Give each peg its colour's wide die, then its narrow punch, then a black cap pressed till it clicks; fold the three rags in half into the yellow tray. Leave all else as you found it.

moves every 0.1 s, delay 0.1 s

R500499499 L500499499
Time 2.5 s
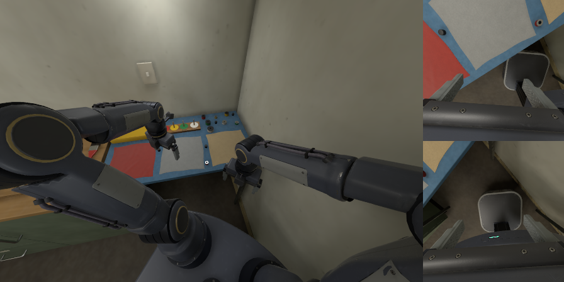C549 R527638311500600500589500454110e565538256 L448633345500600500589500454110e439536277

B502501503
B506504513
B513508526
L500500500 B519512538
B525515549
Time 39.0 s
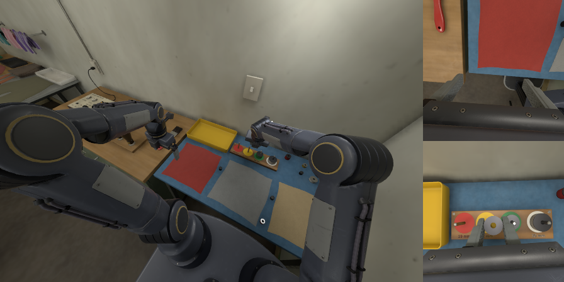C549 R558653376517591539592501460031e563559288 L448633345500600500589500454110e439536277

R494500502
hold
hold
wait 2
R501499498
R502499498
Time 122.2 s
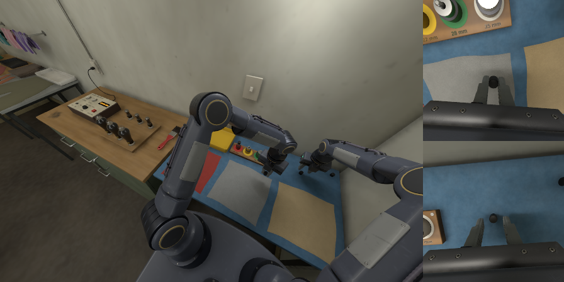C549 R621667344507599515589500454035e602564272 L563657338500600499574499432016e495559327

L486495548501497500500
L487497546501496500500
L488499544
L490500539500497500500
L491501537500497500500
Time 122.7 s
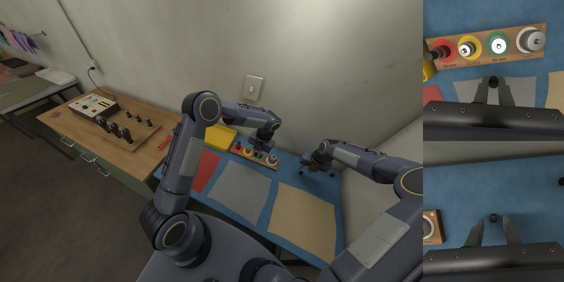C549 R621667344507599515589500454035e602563272 L556655363500600499577499436016e491564334

L492502535501497500500
L492503530
L495501518
L497500506500499500500
hold
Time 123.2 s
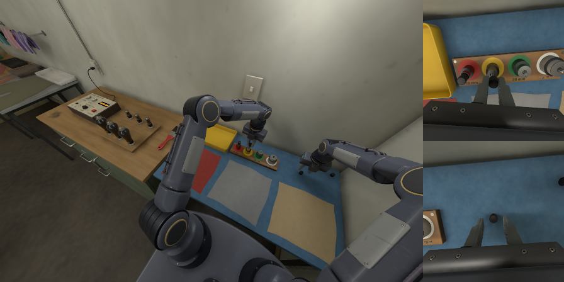C549 R621667344507599515589500454035e602563272 L553656377500600500579500439016e491569338

hold
hold
hold
L500499499
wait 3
L500500499
L500501499
L499502499
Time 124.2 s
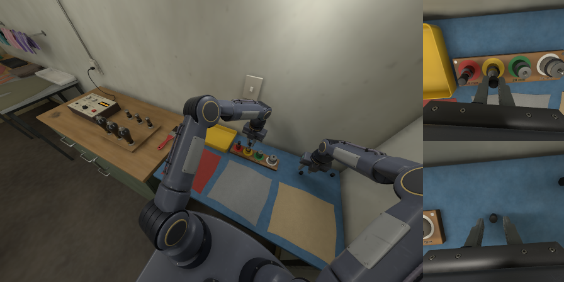C549 R621667344507599515589500454035e602563272 L553656377500600500580500440016e492569338

L499503499
L499503499
L499503499
L499504499
L499504499
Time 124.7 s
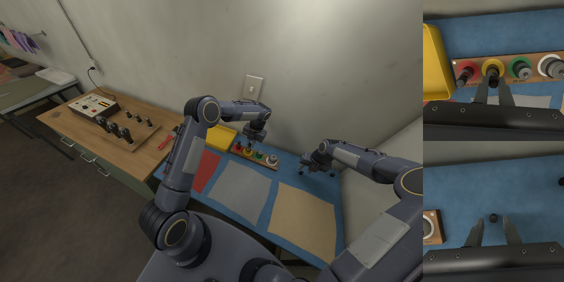C549 R621667344507599515589500454035e602563272 L553658377500600500580500440016e492570338

L499504499
L499505499
L500498500
hold
L500495499
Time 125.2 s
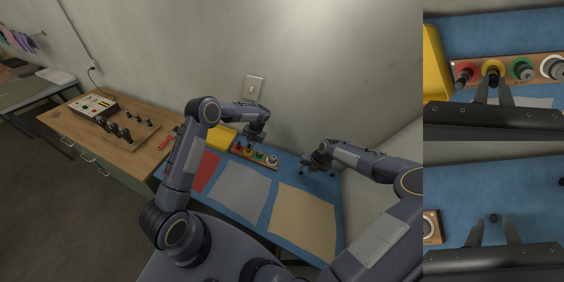C549 R621667344507599515589500454035e602563272 L553659377500600499580500440016e492570338

hold
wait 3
L499500499
L499501499
L499502499
L499503499
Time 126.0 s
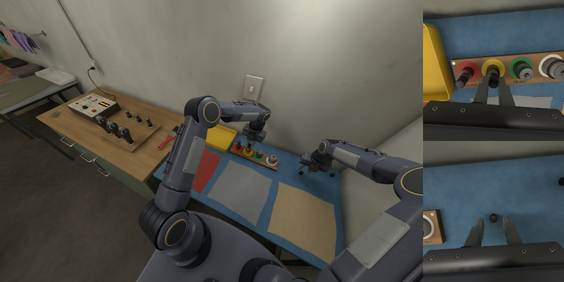C549 R621667344507599515589500454035e602563272 L553659377500600500580500440016e492570338

L499503499
L499503499
L499503499
L499503499
L499499499
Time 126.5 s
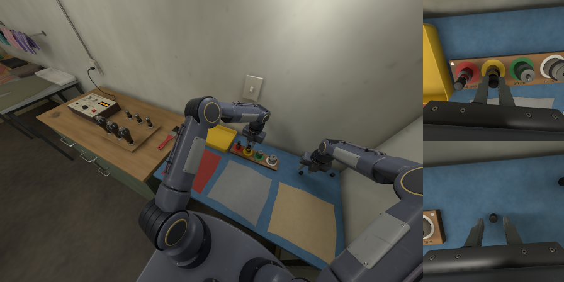C549 R621667344507599515589500454035e602563272 L553660377500600500580500440016e492570338

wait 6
L499502499
L499505499
L499507499
L499510499
L499512499500501500500
L499513499
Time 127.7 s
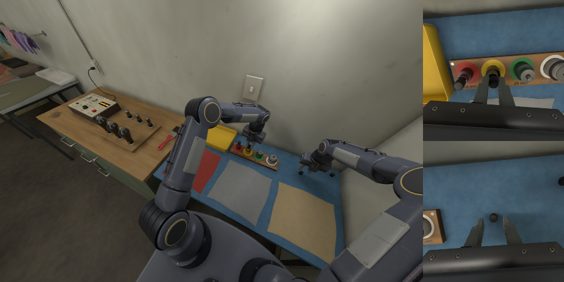C549 R621667344507599515589500454035e602564273 L554661377500600500580500440016e492570339

L499514499
hold
hold
hold
L499513499
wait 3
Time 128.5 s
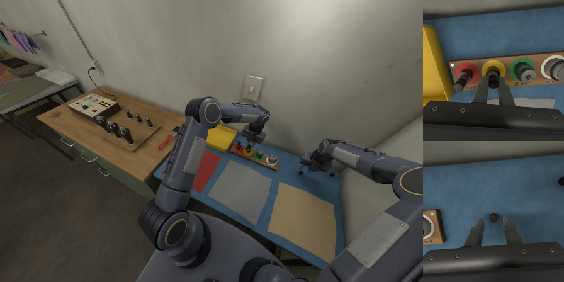C549 R621667344507599515589500454035e602564273 L554661378501600501579500439016e493571339

L499510498
L499508498
L499506498
L499503498
L499501498
L499499499
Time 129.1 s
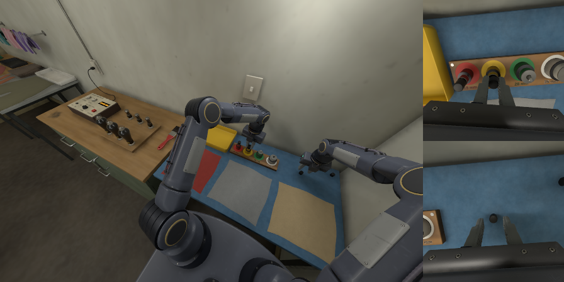C549 R621667344507599515589500454035e602564272 L553661377500600500579500439016e492570338

L499498499
hold
hold
L499498499500500500515
hold
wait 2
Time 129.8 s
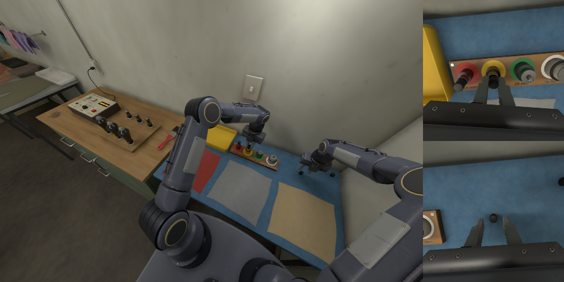C549 R621667344507599515589500454035e602563272 L553661377500600500579500439030e492570338

L500500499
hold
hold
hold
L497488498500501500500
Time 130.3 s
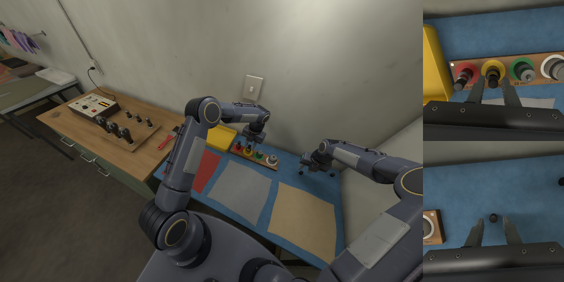C549 R621667344507599515589500454035e602563272 L553661377500600500579500439031e492570338

L494478496500502500500
L487477492500506500500
L480484488500510500514
L475490487500513500500
L474495488500514500500
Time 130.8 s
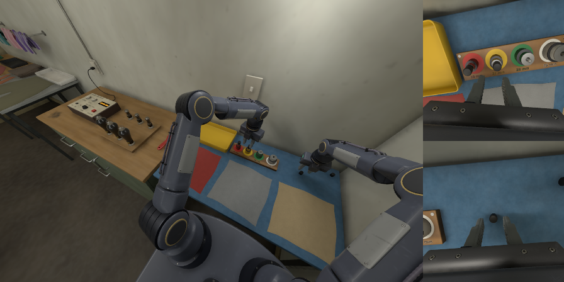C549 R621667344507599515589500454035e602563272 L547652373500600500572500431031e487564336

L474499489500514500500
L473499489500515500500
L472499488500515501500
L472499488500515501500
L472499488500515500500
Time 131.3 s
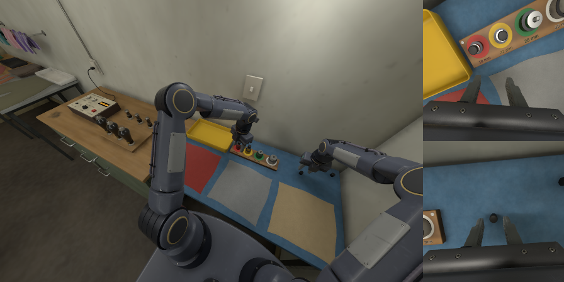C549 R621667344507599515589500454035e602563272 L534652368500600500551500414045e474557333

L471499489500516500500
L469499489499516500500
L470499489499516500500
L470499490500516500500
L470499490500516500500
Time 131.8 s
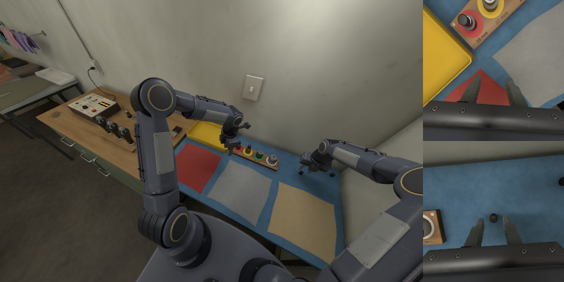C549 R621667344507599515589500454035e602564272 L517652362500600500522500402045e460551327

L470499491500516500500
L469499491500516500500
L470499491500516500500
L470500492500515501500
L471500493500515501500
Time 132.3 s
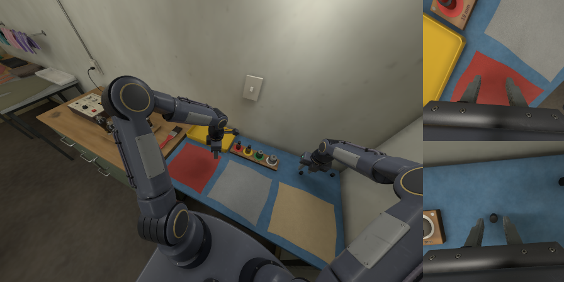C549 R621667344507599515589500454035e602564272 L502651357500600500493500400045e449548320

L471499494500515500500
L472499494500514500500
L473499495500514500500
L474499496500513500500
L475500496500512500500
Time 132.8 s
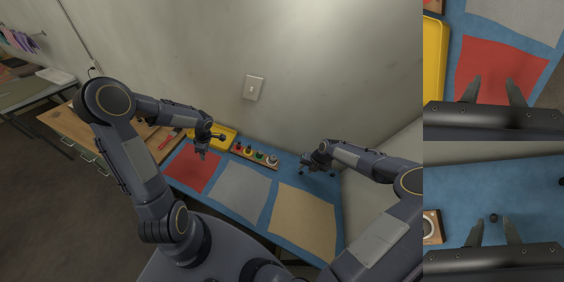C549 R621667344507599515589500454035e602564272 L487651355500600500468500405045e442545312

L477500497500512501500
L479499497500511501500
L487499498500507500500
hold
hold
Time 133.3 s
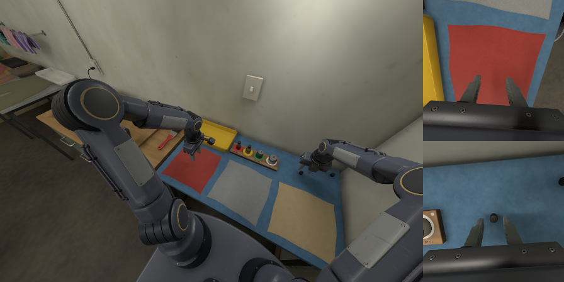C549 R621667344507599515589500454035e602564272 L479651354500600500454500411045e440544307

hold
hold
R500505499
R500510500
R500513500
R500512500
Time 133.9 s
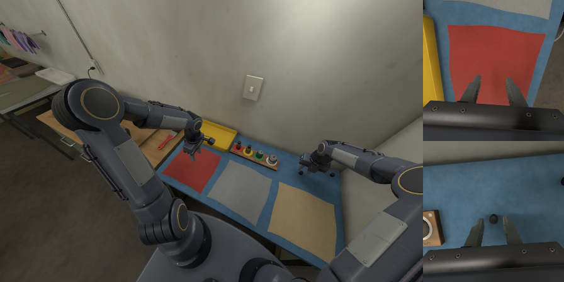C549 R621670344507599515589500454035e602565274 L479651354500600500454500411045e440544307

R499513499
R499512498
R500507499
hold
hold
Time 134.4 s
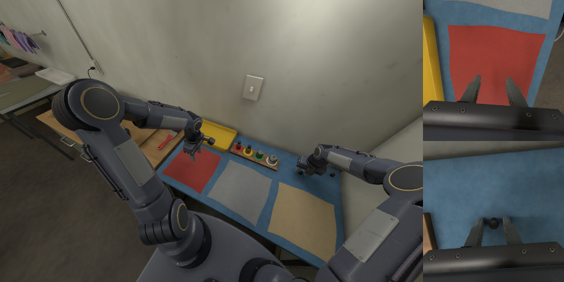C549 R621675344507599515589500454035e603568276 L479651354500600500454500411045e440544307

hold
R500499499500500500465
hold
hold
hold
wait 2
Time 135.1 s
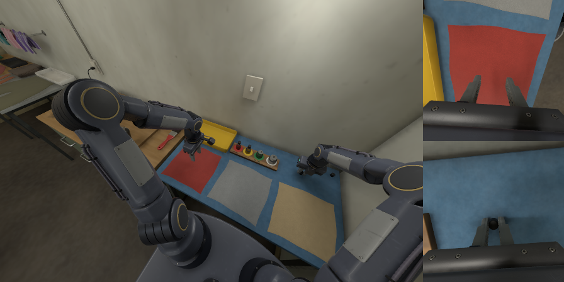C549 R621675344507599515589500454016e603568276 L479651354500600500454500411045e440544307

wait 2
R497485500
R494472501
R489466504 L499499499
R484471506
R475473512
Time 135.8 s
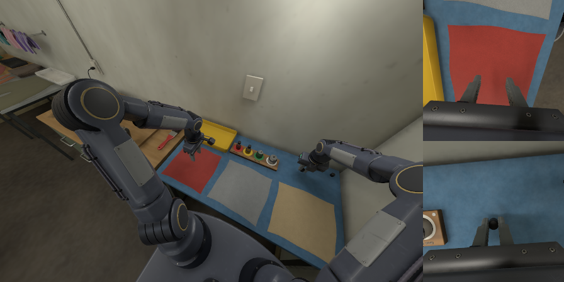C549 R618665345507599515589500454016e599562273 L479651354500600500454500411045e440544307

R467476515
R460479518
R457484519
R456490520
R459494520
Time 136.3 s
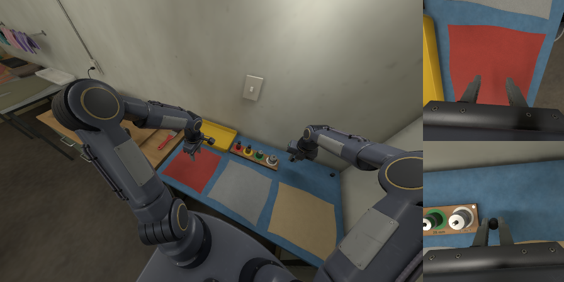C549 R599655354508599515589500454016e589558278 L479651354500600500454500411045e440544307

R459497520
R460497520
R461499519501500500500
R465501517
R469504515
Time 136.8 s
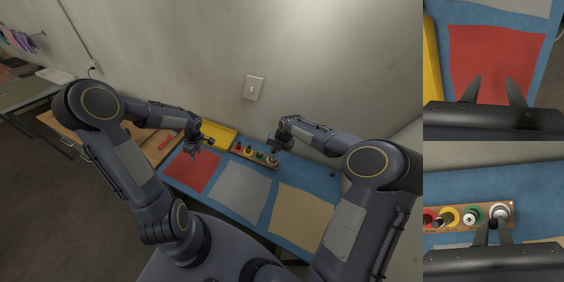C549 R578653365508598516589500454016e578561286 L479651354500600500454500411045e440544307

R472505514
R484503508
R494501502
hold
R501499498500500500500
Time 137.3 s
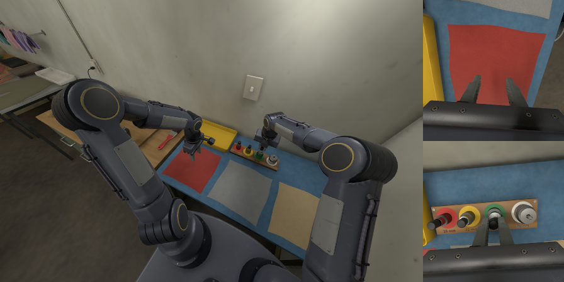C549 R569655370508598516589500454016e573564290 L479652354500600500454500411045e440544307

hold
hold
R501501499
R501502499
R501503499
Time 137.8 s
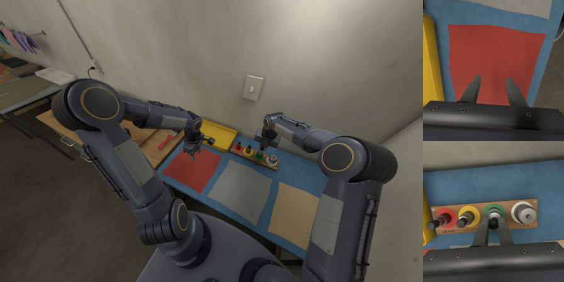C549 R569656370508598515589500454016e573564290 L479651354500600500454500411045e440544307

R501503498499500500500
R501503498
R501504499
R500504499
R500504498
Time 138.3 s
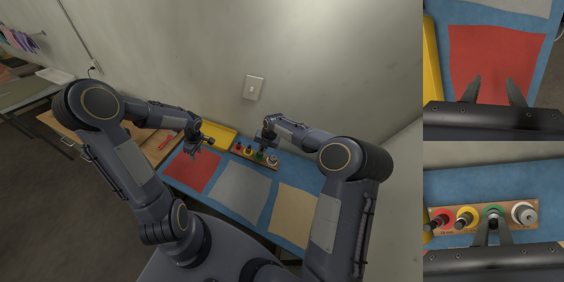C549 R569658370508599514589500454016e573565291 L479651354500600500454500411045e440544307

R500503498
R501504499
R501503499
R501503499
R500503499
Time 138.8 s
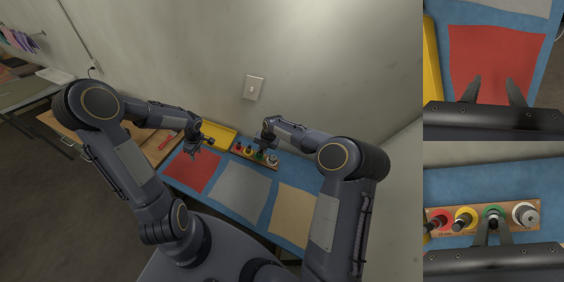C549 R569660370508599515589500454016e573566292 L479651354500600500454500411045e440544307

R500503499
R500499499
hold
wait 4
R501500498
R501503498
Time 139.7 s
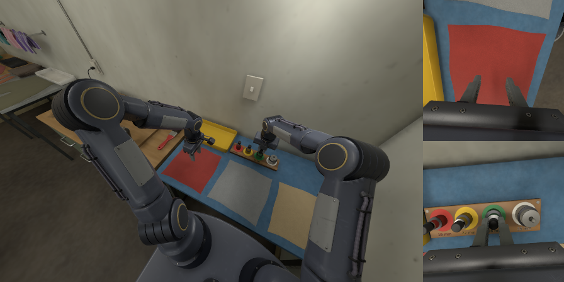C549 R569660370508599515589500454016e573566292 L479651354500600500454500411045e440544307

R501506499
R500509499
R500511499
R501513498
R501514498
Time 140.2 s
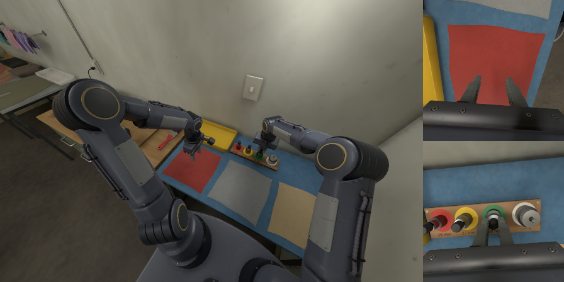C549 R569660371508598515589500454016e573567293 L479652355500600500454500411045e440544308

hold
R501514499
hold
hold
hold
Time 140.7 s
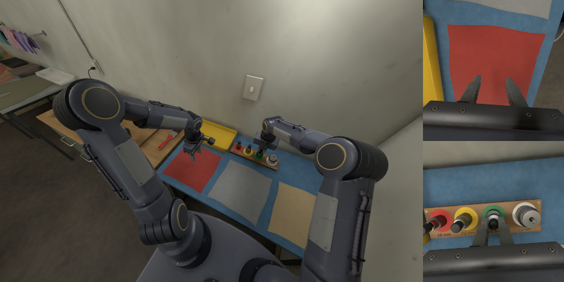C549 R569661371508598515589500454016e574567293 L479651355500600500454500411045e440544309

R501514499
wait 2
R501512499
R501509499
R501507499
R501504499
R501502499
R501500499
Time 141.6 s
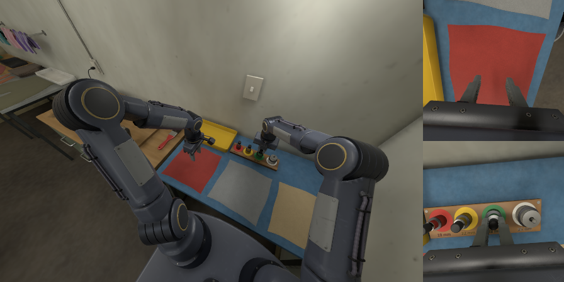C549 R569661370508599515589500454016e573567292 L479651354500600500454500411045e440544308

R500499499
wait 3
R501498499
hold
hold
R501498499500500500515
hold
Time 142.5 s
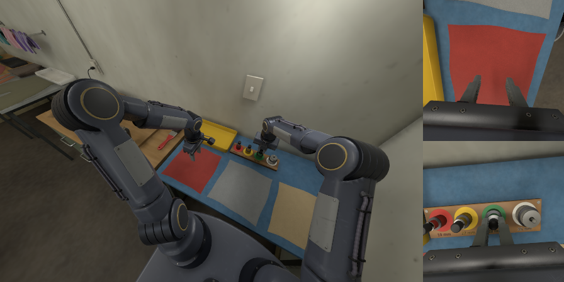C549 R569661370507599514589500454016e573566292 L479651354500600500454500411045e440544307

hold
hold
hold
hold
hold
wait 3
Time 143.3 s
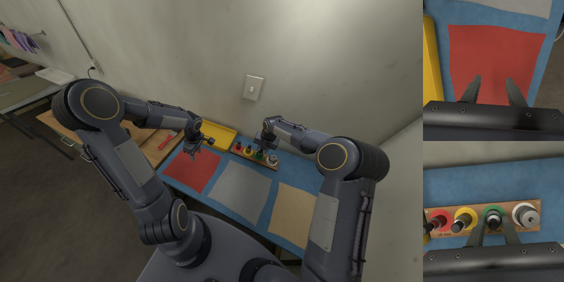C549 R569660370508599514589500454031e573566292 L479651354500600500454500411045e440544307

R500500498
hold
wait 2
R502487497501501500500
R505476496502502500500
R516475492503504499500
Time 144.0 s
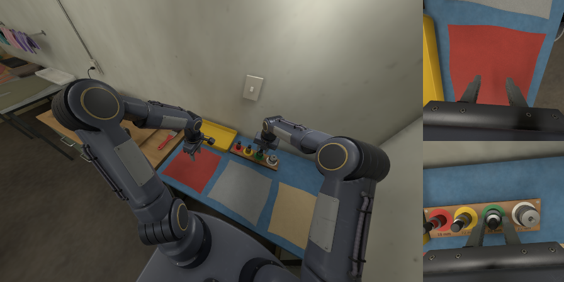C549 R570657369508599515588500453031e574564290 L479652354500600500454500411045e440544307

R527484487503507498500
R534492485503509498500
R536497484503510497500
R539501483503511497500
R541501483503511497500
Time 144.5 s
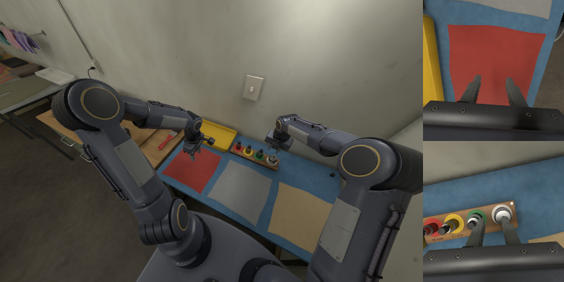C549 R585652363514597519581500441031e578557282 L479651354500600500454500411045e440544307

R544501483503511497500
R545502483504511497500
R547503482504512497500
R547503481503512497500
R546503483503512496500
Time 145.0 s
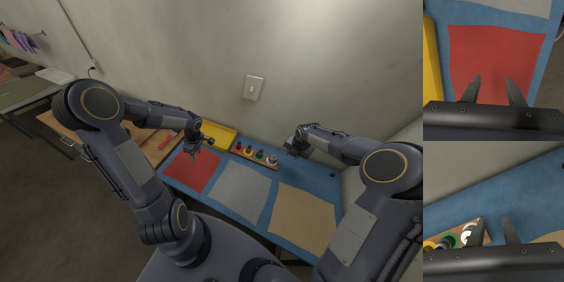C549 R608653355523595521567500426031e584555277 L479651354500600500454500411045e440544307

R546504483503512496500
R546505484502512497500
R545506484502512497500
R545507485502512497500
R542508486501511497500
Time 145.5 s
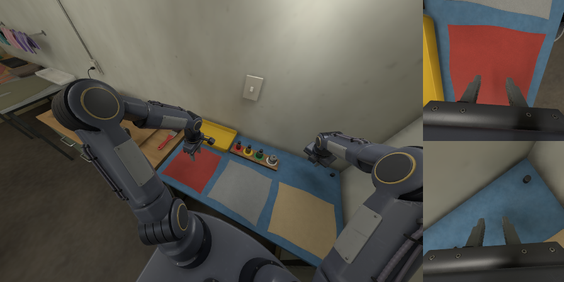C549 R632656347533592519549500413031e589557276 L479651354500600500454500411045e439544307

R541509487501511497500
R538510489502510497500
R535511492501507498500
R533513493501505499500e519518504
R529516495500504500500e519520504
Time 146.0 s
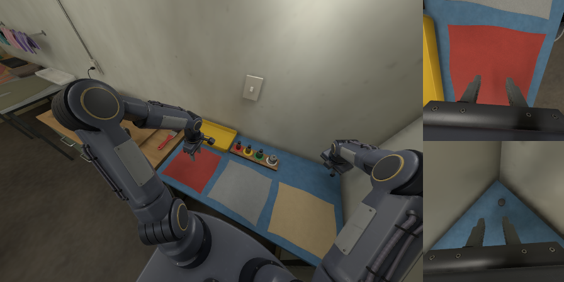C549 R653662342540591514534500406031e596565279 L479651354500600500454500411045e440544307

R525516497500503500500e516520505
R515511499
hold
hold
hold
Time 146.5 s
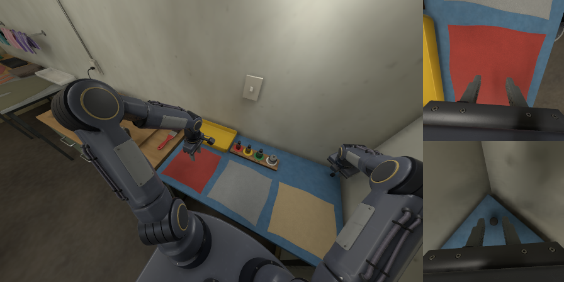C549 R661667341540591513531500405031e600570280 L479651354500600500454500411045e439544307

R500499499
hold
hold
R500498500
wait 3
R501505499
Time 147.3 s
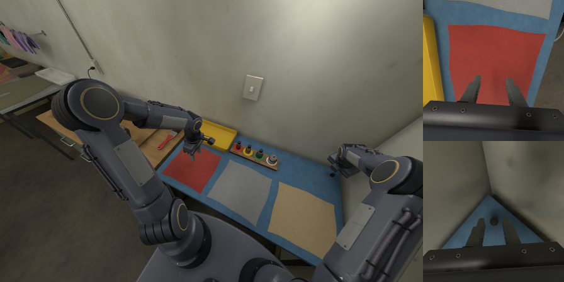C549 R662667341540591513531500405031e600570280 L479651354500600500454500411045e439544307

R503510500
R503512500500501499500
R501512499
R500512499
R500511499
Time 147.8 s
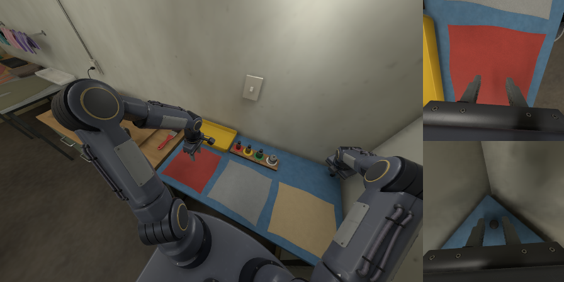C549 R663672341541590513530500405031e601573282 L479651354500600500454500411045e439544307

R500506499
hold
hold
hold
R499499500500500500469
hold
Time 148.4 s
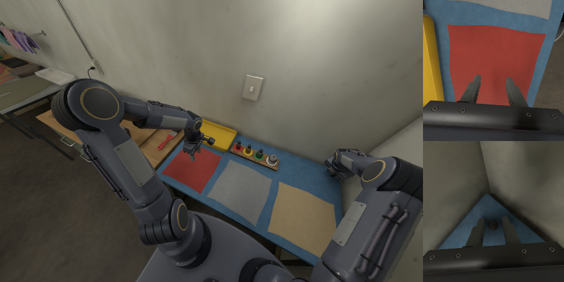C549 R663675341541590513530500405031e601575283 L479651354500600500454500411045e439544307

hold
hold
hold
hold
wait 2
R494487497
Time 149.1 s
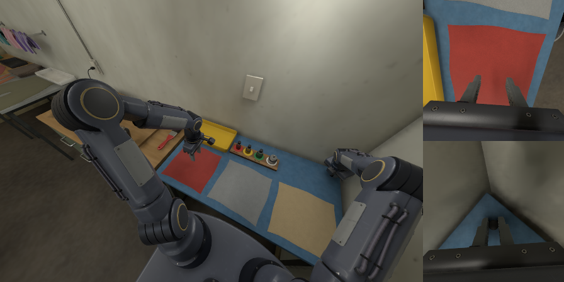C549 R663675341541590513530500405016e601575283 L479651354500600500454500411045e439544307

R488475495500499500500
R482471496500497500500
R478477499500494500500
R472482503500491500500
R465483506500489500500
